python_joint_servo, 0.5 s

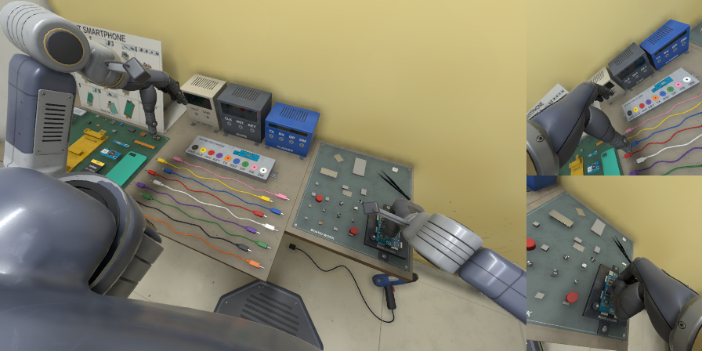R joints 64 69 -108 127 27 -81 78, 406 -194 42, 0 0 -100, 99 -16 0, 0, tips 21 44 80, 17 47 124, 6 44 75, -10 40 66, -22 39 60. L joints 85 69 -46 114 73 -102 12, 390 392 236, 0 0 -100, -100 0 0, 96, tips 15 12 123, 21 -106 124, 4 -106 125, -13 -107 122, -28 -104 102. Torso joints 524. Base. Camera 98 27 572, 52 21 -83, 37 -93 0
right.servo_j([1.125, 1.212, -1.877, 2.224, 0.469, -1.409, 1.370])
right.gripper.move(0.000)
right.move_thumb(0.021, 0.044, 0.080)
right.move_index(0.017, 0.047, 0.124)
right.move_middle(0.006, 0.044, 0.075)
right.move_ring(-0.010, 0.040, 0.066)
right.move_little(-0.022, 0.039, 0.060)
left.servo_j([1.485, 1.197, -0.800, 1.983, 1.279, -1.777, 0.203])
left.gripper.move(0.096)
left.move_thumb(0.015, 0.012, 0.123)
left.move_index(0.021, -0.106, 0.124)
left.move_middle(0.004, -0.106, 0.125)
left.move_ring(-0.013, -0.107, 0.122)
left.move_little(-0.028, -0.104, 0.102)
torso.move(0.524)
base.move(0.000, 0.000, 0.000)

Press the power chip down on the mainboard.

right.servo_j([1.166, 1.280, -1.838, 2.203, 0.570, -1.295, 1.246])
right.move_index(0.017, 0.048, 0.124)
right.move_middle(0.006, 0.043, 0.075)
right.move_little(-0.022, 0.039, 0.059)
left.servo_j([1.484, 1.198, -0.800, 1.983, 1.280, -1.778, 0.203])
